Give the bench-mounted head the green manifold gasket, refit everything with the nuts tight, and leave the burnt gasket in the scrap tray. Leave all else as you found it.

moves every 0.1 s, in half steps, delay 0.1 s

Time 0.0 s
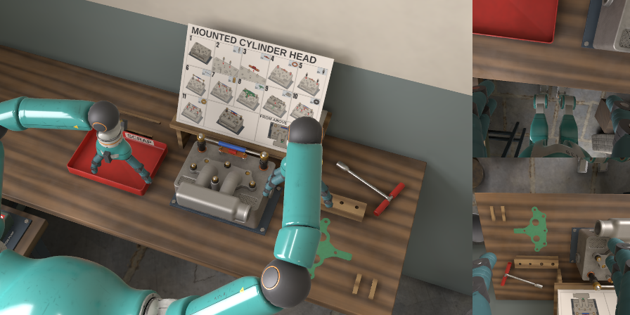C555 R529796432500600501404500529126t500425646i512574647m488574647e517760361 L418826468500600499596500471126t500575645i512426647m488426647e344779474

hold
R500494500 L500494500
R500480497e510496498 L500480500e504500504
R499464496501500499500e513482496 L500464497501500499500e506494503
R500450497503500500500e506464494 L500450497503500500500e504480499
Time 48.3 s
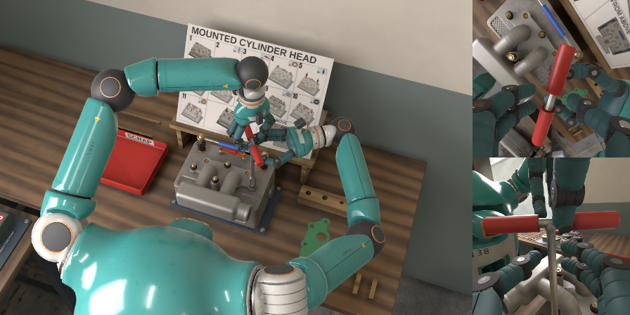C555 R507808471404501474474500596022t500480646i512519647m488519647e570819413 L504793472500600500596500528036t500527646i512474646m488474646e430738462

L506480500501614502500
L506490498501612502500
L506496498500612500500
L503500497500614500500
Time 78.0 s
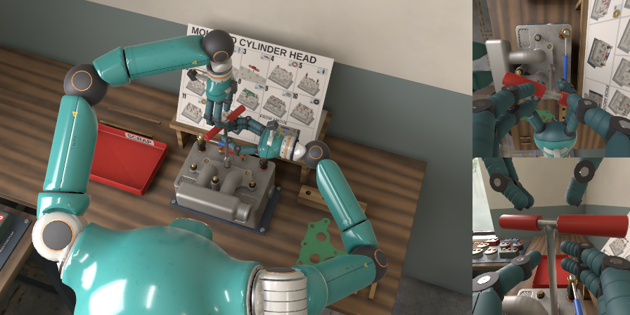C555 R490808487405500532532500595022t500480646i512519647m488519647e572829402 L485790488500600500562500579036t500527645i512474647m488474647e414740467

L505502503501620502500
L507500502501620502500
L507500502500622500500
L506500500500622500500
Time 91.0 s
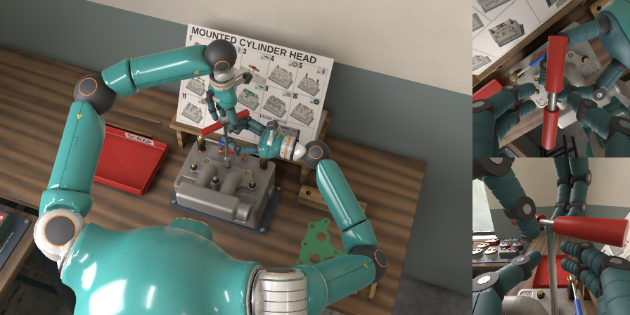C555 R490808487405500532532500595022t500480646i512519647m488519647e572829402 L486797488500600500552500415035t500526645i512474647m488475647e415754473

Lt500495500i500505500m500505500
Lt500495500i500505500m500505500
Lt500495500i500505500m500505500
Lt500495500i500505500m500505500
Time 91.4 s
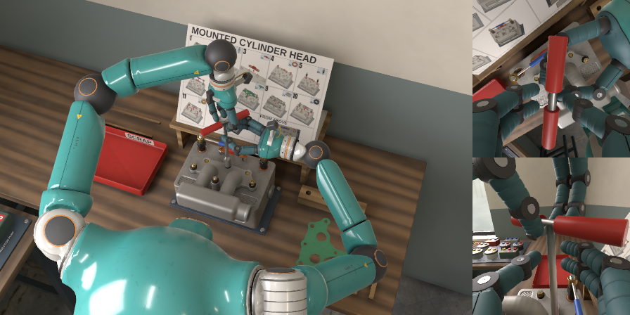C555 R490808487405500532532500595022t500480646i512519647m488519647e572829402 L486797488500600500552500415024t500521645i512480647m488480647e415754473

Lt500495500i500505500m500505500
Lt500495500i500505500m500505500
Lt500495500i500505500m500505500
Lt500495500i500505500m500502500
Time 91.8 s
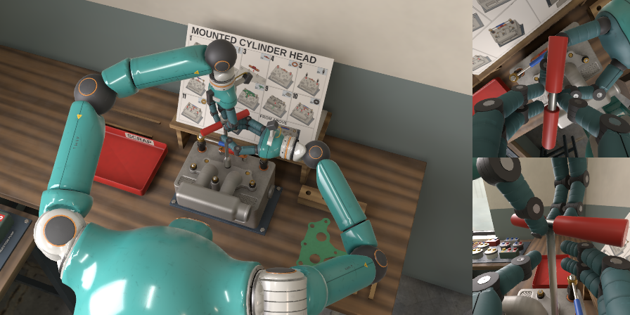C555 R490808487405500532532500595022t500480646i512519647m488519647e571829402 L486797488500600500552500415013t500515646i512485647m488485647e415754473

Lt500501500i500502500m500500499
Lt500494497i500504498m500506498
Lt500488494i500509496m500511496
Lt500485494i500510496m500512496
L500500500t500489495i500508497m500509497
hold
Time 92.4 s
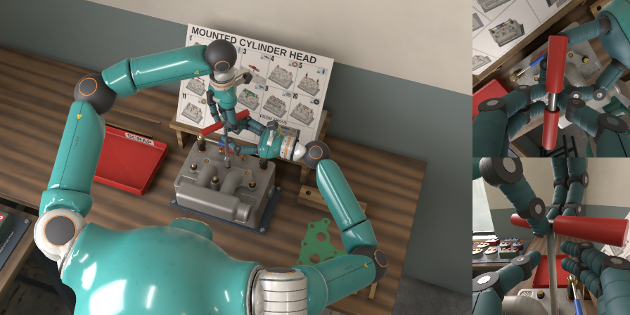C555 R490808487405500532532500595022t500480646i512519647m488519647e572829402 L486797488500600500552500415009t500513645i512488646m488487647e415754473

hold
L500498500500458500500e497486497
L500498500500416500500
L499498498500400500500
L499498498500398500500
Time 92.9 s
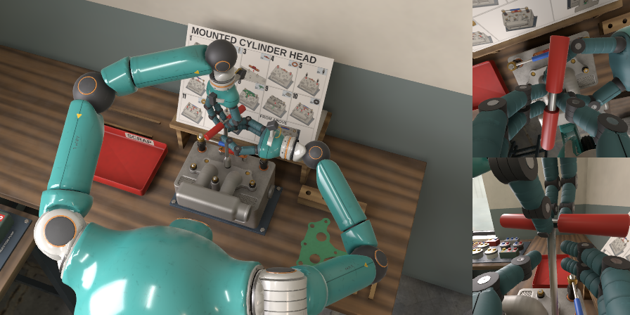C555 R490808487405500532532500595022t500480646i512519647m488519647e572829402 L486797487500600500586500448009t500513645i512488646m488486647e414751472

L500498500499396498500
L500498500501398498500t500489495m500510496
L499498498502398499500t500489496i500507497
L499498498500398500500t500488495i500508497m500511496
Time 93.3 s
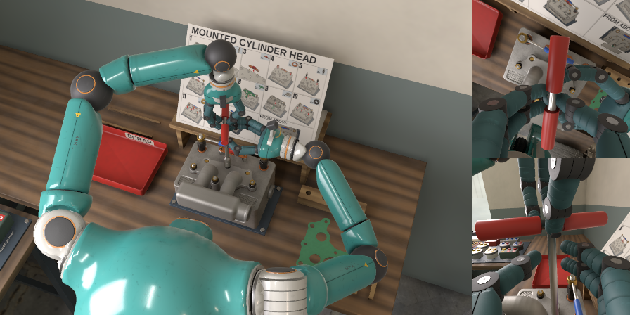C555 R490808487405500532532500595022t500480646i512519647m488519647e572829402 L486797487500600500598500522009t500513645i512488646m488486647e414748472

L500500500500398500500t500489495m500510496
L499498498500398500500i500507497e499480490
L501498498500398500500t500488495i500508497
L501498498500404500500t500486494i500510496m500512495
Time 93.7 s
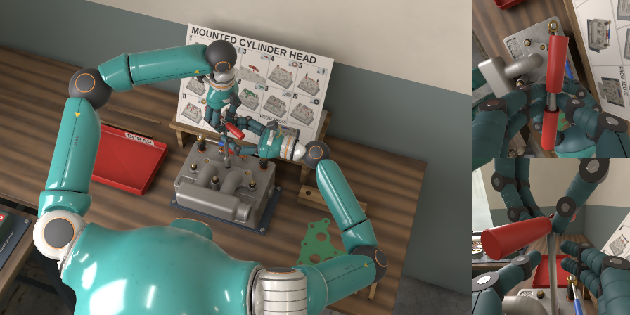C555 R490808487405500532532500595022t500480646i512519647m488519647e572829402 L486797487500600500548500588009t500513645i512488646m488487647e414744470

L502502499500442500500t500485493i500511495m500513495
L500500500500478500500
Lt500487495i500509497m500511496
Lt500490496i500507498m500509497
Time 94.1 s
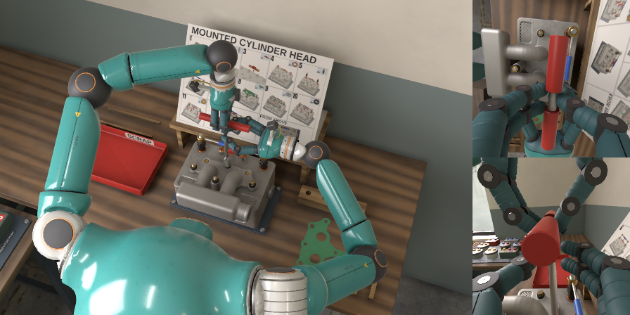C555 R490808487405500532532500595022t500480646i512519647m488519647e571829402 L486797487500600500532500595009t500513645i512488646m488487646e414744469

L500496500
R500494500 L500486500i500507497
R500486500 L502472499
R500470500 L501460498
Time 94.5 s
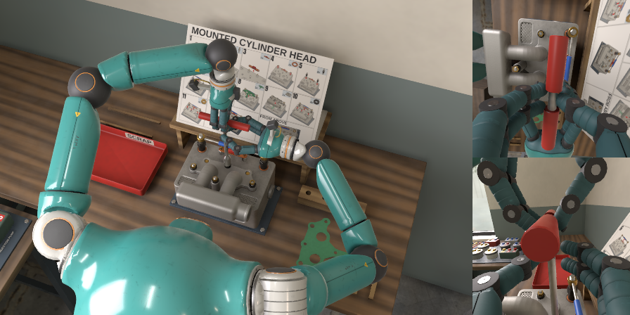C555 R490806487405500532532500595022t500480646i512519647m488519647e572828402 L487794487500600500532500595009t500513645i512488646m488486647e414743469

R500456500 L499450498500504500500t500489495i500508497m500510496
R498446499 L498444501500520500500t500487494i500509496m500511495
R494446500 L494444500500538500500t500486494i500510496m500513495
R473458499 L473456499500548500500t500485493i500511495
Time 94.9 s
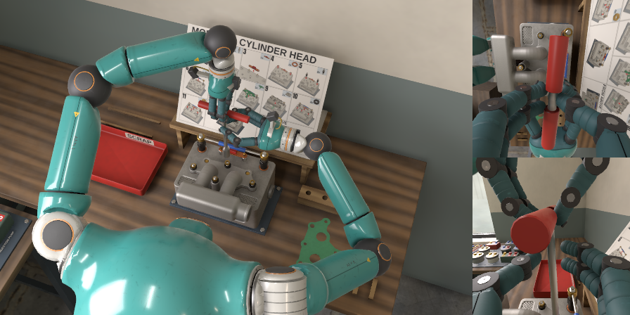C555 R489796487405500532532500595022t500480646i512519647m488519647e574823405 L486783487500600500545500589009t500513645i512488646m488487646e416739467

R451474497 L449472498500548500500
R435488497e491488525 L435488497500548500500
R431496497e487490527 L431496499500548500500
R431502497e483492528 L431500499500548500500
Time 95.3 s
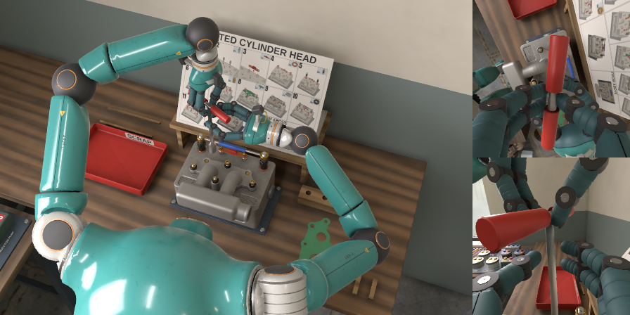C555 R477793486405500532532500595022t500480646i512519647m488519647e572820411 L473780486500600500574500567008t500513645i512488646m488487647e403739468

R434504496e482494526 L437504497500548500500
R451518497e483506515 L451520497501550502500
R472536497e486520502 L470534498501548502500
R489544499e489530491 L489542499498548501500e481522507
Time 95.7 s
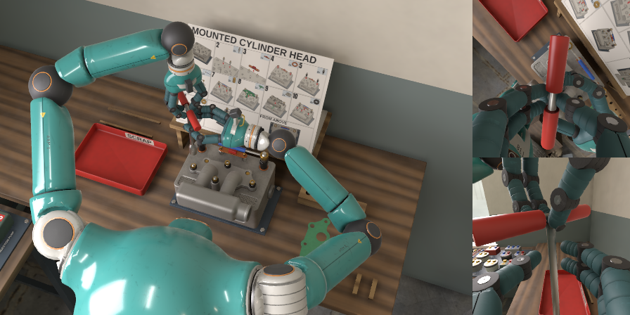C555 R466798486405500532532500595022t500480646i512519647m488519647e568821414 L463785486500600500595500532008t500513645i512488646m488487647e392743469

R498542501e490530486 L498542501498546501500
R500528500e493518490 L500526500500528500500
Re499506496 L500508500
hold
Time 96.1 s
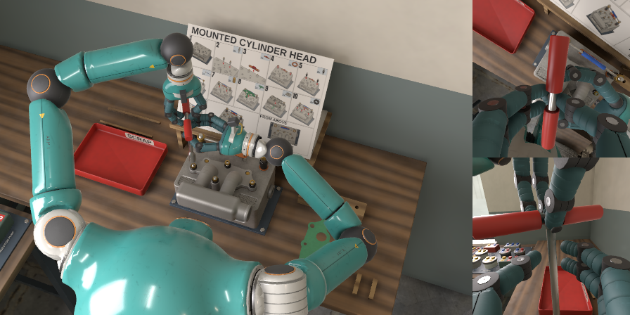C555 R465803486405500532532500595022t500480646i512519647m488519647e566825413 L463790486500600500599500515008t500513645i512489646m488487647e391746470

hold
R501508502 L499506498500494500500
R501516502 L499514496500490500500
R500514500 L499512496500492500500
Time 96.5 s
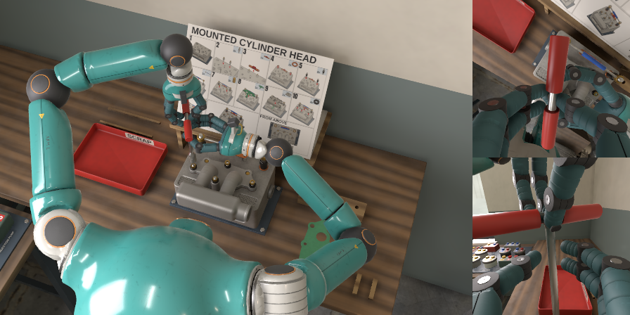C555 R466805486405501532532500595022t500480646i512519647m488519647e566826412 L462792485500600500598500519008t500513645i512489646m488487647e390746471

L499502498500496500500
R500508500 L500506500
R500516500 L500514500
R500516500 L500514500
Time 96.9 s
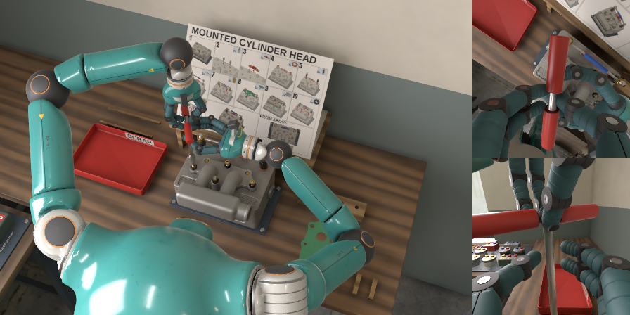C555 R466807486405501532532500595022t500480646i512519647m488519647e565828411 L462794485500600500598500520008t500513645i512489646m488487647e390747471

R500508500 L500510500
R500504500 L500506500i500510496
L500506500
L500506500
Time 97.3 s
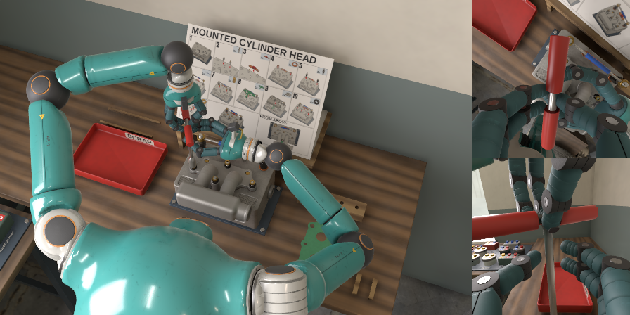C555 R466808486405500532532500595022t500480646i512519647m488519647e565829411 L462796485500600500598500520008t500513645i512489646m488487647e390748471

L500508500
R500500500
Lm500514494
hold
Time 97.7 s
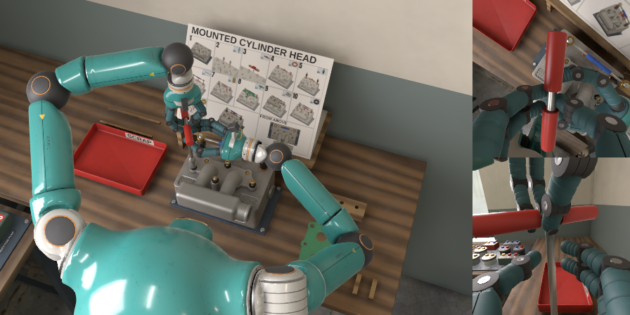C555 R466808486405501532532500595022t500480646i512519647m488519647e565829411 L462797485500600500598500520004t500510644i512490645m488488646e390749472

hold
hold
hold
R500490500 L500488500
R500478500 L499478498
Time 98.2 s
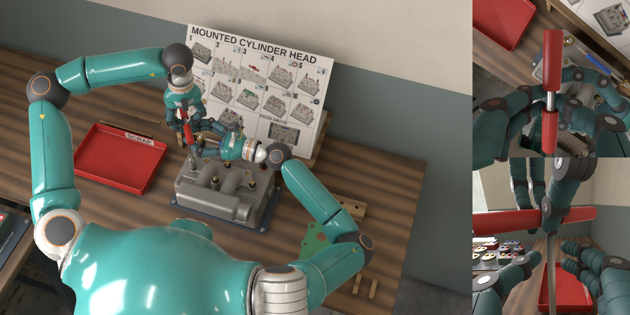C555 R466808486405501532532500595022t500480646i512519647m488519647e565828411 L462797485500600500598500520004t500510644i512490645m488488646e390748471

R499472498 L499472498
R499476498 L500474500
R500488500 L502484499
hold
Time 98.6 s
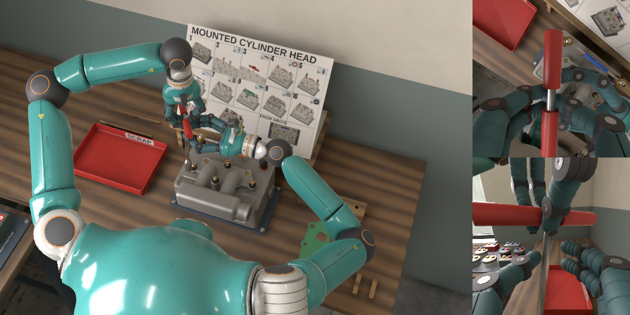C555 R465803486405501532532500595022t500480646i512519647m488519647e566825413 L462792485500600500598500520003t500510643i512490645m488490646e390746471

L500498500
hold
hold
R502500499 L500500500504500499500t500489496i500509497
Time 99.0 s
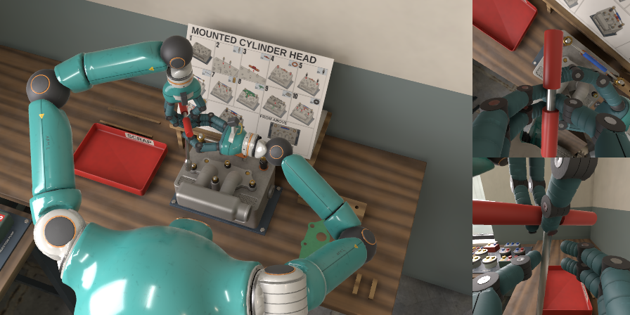C555 R465803486405501532532500595022t500480646i512519647m488519647e566825413 L462792485500600500598500520002t500510643i512490645m488490646e390746471

L499500498508500498500
R502502499 L501500498510500499500
L501498498510500499500
R500502500 L501500498508500498500
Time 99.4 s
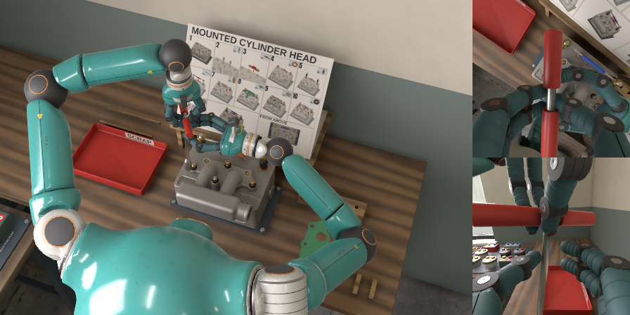C555 R466803486405501532532500595022t500480646i512519647m488519647e566826412 L463792485501600506598498520002t500509644i512490646m488490646e389746470

R500502500 L501498498508500498500
L501500498510500497500
R501502498 L501500498510500497500
L501500498510500499500
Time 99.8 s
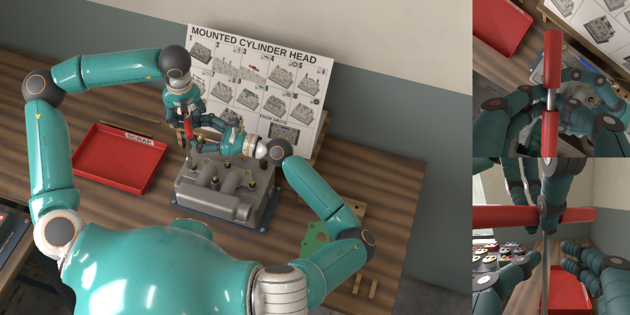C555 R466803486405500532532500595022t500480646i512519647m488519647e566826412 L463792485503599512598495520002t500509644i512490646m488490646e388745470

L501498498508500500500
Li500510496m500512495
R500502500
hold
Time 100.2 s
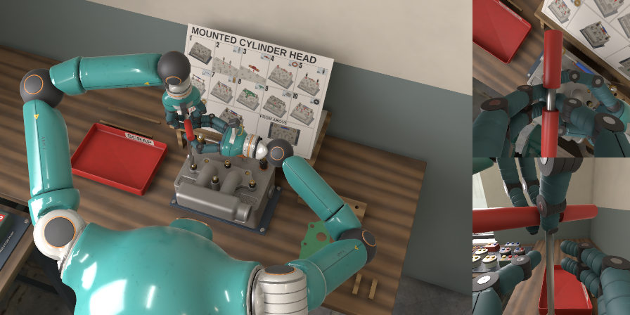C555 R466804486405500532532500595022t500480646i512519647m488519647e566826412 L463792484503599517598494520002t500509644i512490646m488490646e388745469

hold
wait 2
L500500500
L500502500502500499500
hold
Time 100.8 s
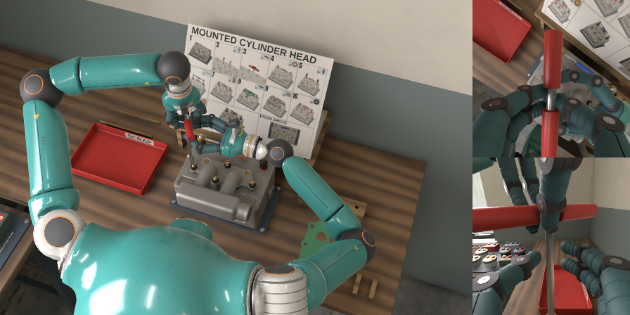C555 R466804486405501532532500595022t500480646i512519647m488519647e566826412 L463792485503599517598494520002t500510644i512490646m488490646e387745469

hold
hold
R498504501 L505504503500506500500
R497508503 L508510508500512500500
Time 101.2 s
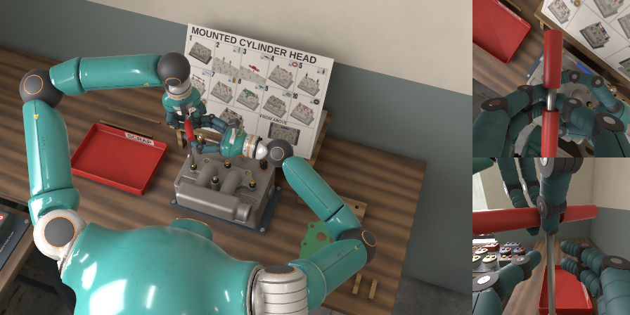C555 R466804486405501532532500595022t500480646i512519647m488519647e566826412 L463793485503598517598493519002t500510644i512490646m488490646e387745470

R499508502 L506508507
R500504500 L501502502
R499508498 L500506500
R499516498 L500514500
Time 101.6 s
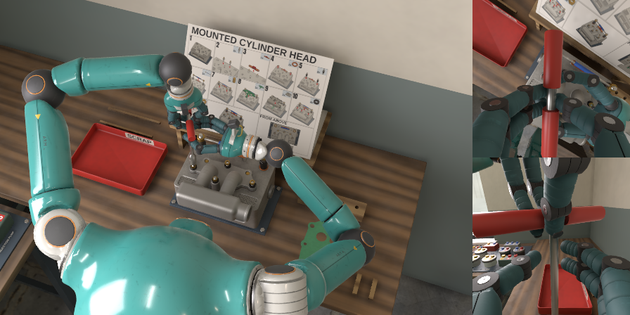C555 R466806486405501532532500595022t500480646i512519647m488519647e565827412 L464795486504598517599493515002t500510644i512490646m488490646e388746470

R500516500 L500514500
R500508500 L500510500
R500502500 L499506498
R500502500 L499506498
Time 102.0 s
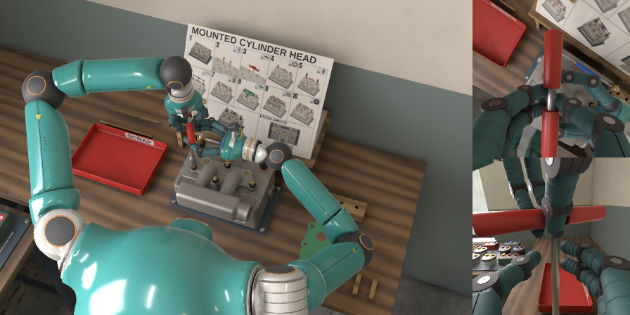C555 R466808486405500532532500595022t500480646i512519647m488519647e565829411 L464797486504598517599493515002t500510644i512490646m488490646e388748471

L500506500
L500506500
hold
hold
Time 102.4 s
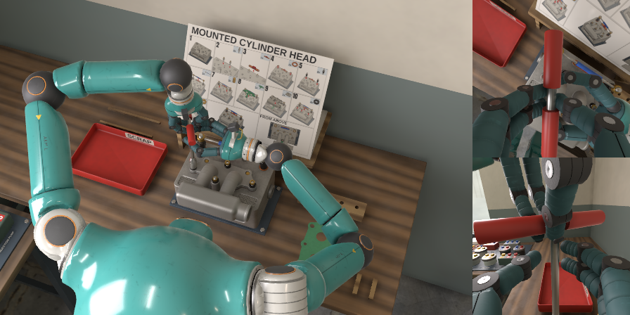C555 R466808486405501532532500595022t500480646i512519647m488519647e565829411 L464799486504598517599493515002t500510644i512490646m488490646e387748471

hold
L500500500t500494498i500505498m500506498
Lt500499500i500501500m500501500
Lt500501500i500498500m500499500
Lt500503500i500497500m500497500
Lt500504499i500496499m500496499
Lt500509500i500491500m500492500
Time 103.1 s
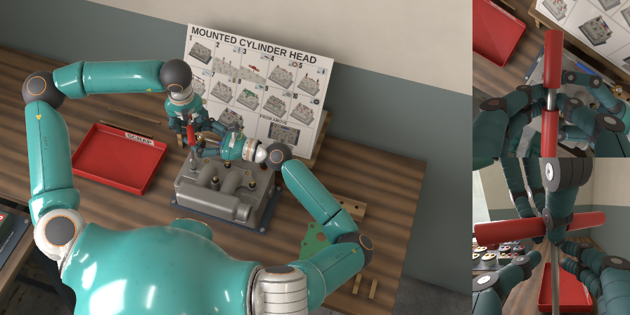C555 R466808486405501532532500595022t500480646i512519647m488519647e565829411 L464799486504598517599493515007t500512645i512488646m488487646e387748471

Lt500514500i500486500m500487500
Lt500512501i500488501m500489501
hold
hold
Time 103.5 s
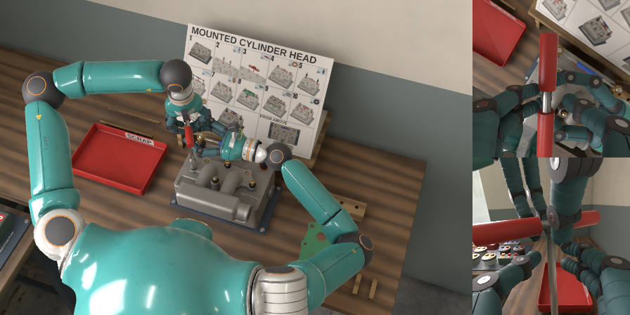C555 R466808486405501532532500595022t500480646i512519647m488519647e565829411 L464799486504598517599493515032t500525645i512476646m488476646e387748471

hold
Lt500501500
L497496505490482501500
L489492511469450502500e513496501
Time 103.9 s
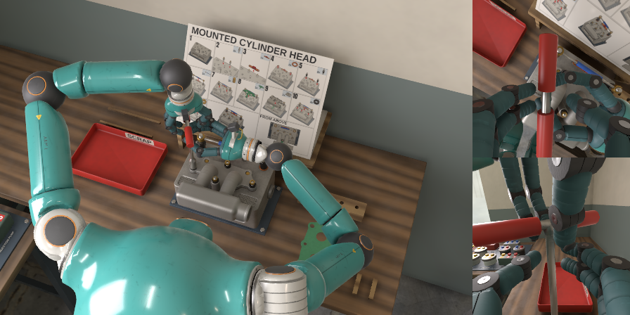C555 R466808486405501532532500595022t500480646i512519647m488519647e565829411 L464799486504599516598494516035t500527645i512474647m488475647e388748471

L487492512467422501500
L491494505483404499500
L495498497496396499500
L496500495500394500500
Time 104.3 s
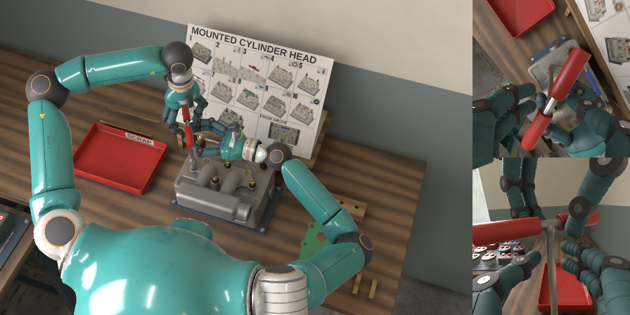C555 R466808486405501532532500595022t500480646i512519647m488519647e565829411 L462797487500600500564500576036t500527645i512474647m488474647e389746470

L496500495500392500500
L498500494500392500500e497476488
L499500496500392500500
L500500494500392500500
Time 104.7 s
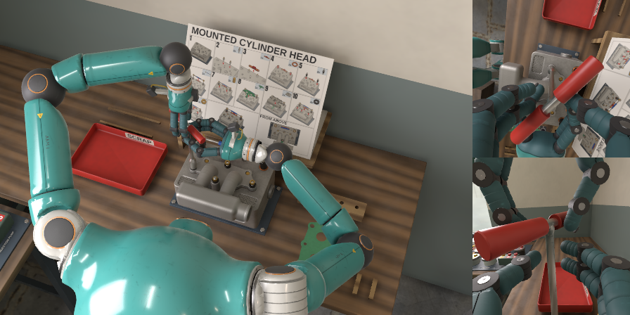C555 R466808486405501532532500595022t500480646i512519647m488519647e565829411 L461798486500600500500500600037t500528645i512474647m488474647e389742468

L502498493500392500500
L503500495500392500500
L503500497500392500500
L505500496500392500500e504476486
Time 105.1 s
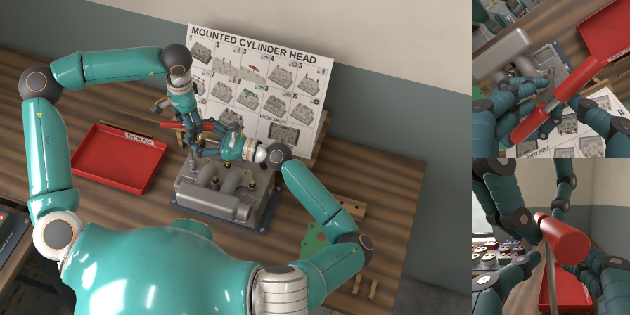C555 R466808486405501532532500595022t500480646i512519647m488519647e565829411 L462798485500600500428500569037t500528645i512474647m488474647e389738466

L504498499500442500500
L498496501500534500500
L495490504500598500500
L495472505500618500500
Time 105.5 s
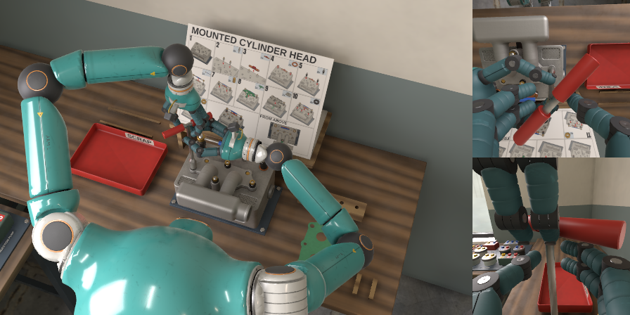C555 R466808486405500532532500595022t500480646i512519647m488519647e565829411 L462797484500600500420500560037t500528645i512474647m488474647e389738466

L497466505500622500500e499508504
L499474504500622500500e501508504
L500486506501620502500
L500494506501620502500
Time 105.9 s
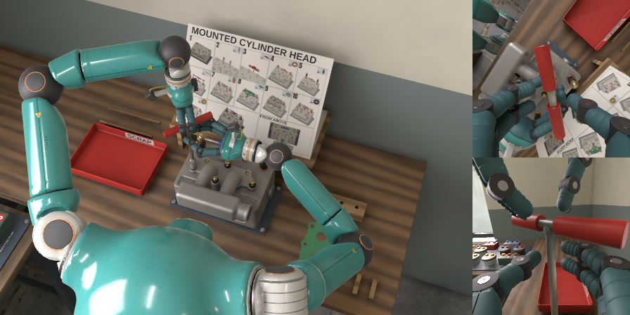C555 R466808486405501532532500595022t500480646i512519647m488519647e564829411 L462791486500600500497500600037t500528645i512474647m488474647e389740467

L502502506500622500500
L504500505500622500500
L505500505500620500500
L505500503500622500500e509516510
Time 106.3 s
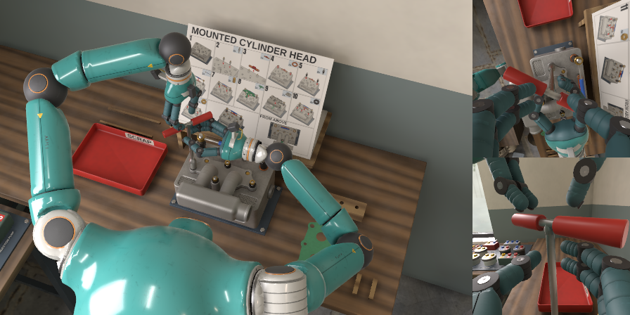C555 R466808486405501532532500595022t500480646i512519647m488519647e564829411 L462791487500600500576500565037t500528645i512474647m488474647e390746470

L505500503500620500500
L506500500501622502500
L506498498500622500500
R500500500501500502500 L505500496500620500500e506514507
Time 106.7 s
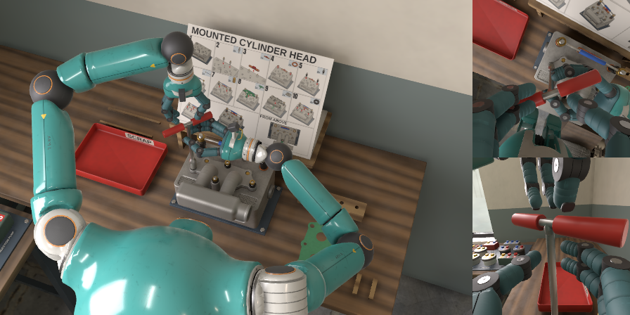C555 R466808486405501532532500595022t500480646i512519647m488519647e565829411 L463791487500600500598500480037t500528645i512474647m488474647e392750472

L504516499500594500500
L502538499500546500500
R500498500 L500542500500486500500
L497524503500426500500
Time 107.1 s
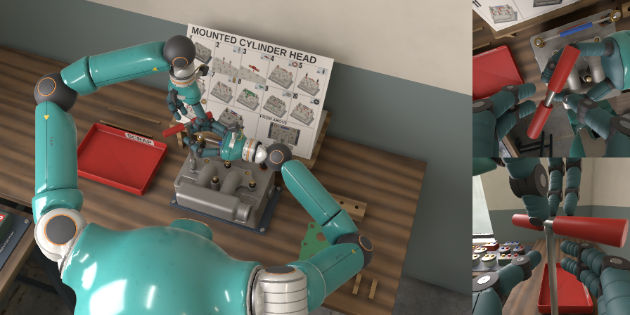C555 R466808486405500532532500595022t500480646i512519647m488519647e564830411 L464796487500600500575500434037t500528645i512474647m488474647e392754474

L494506502500390500500
L494500502500380500500
L494500500502378499500e493476490
L494498500502378499500
